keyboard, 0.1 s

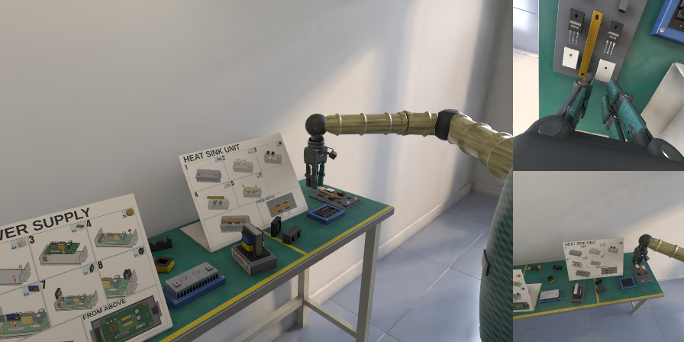R 220 511 1298, 0 100 1, -77 0 -64, 23. Base. Camera 566, -1 33 94, 100 2 0

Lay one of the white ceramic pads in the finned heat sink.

> r9 x8
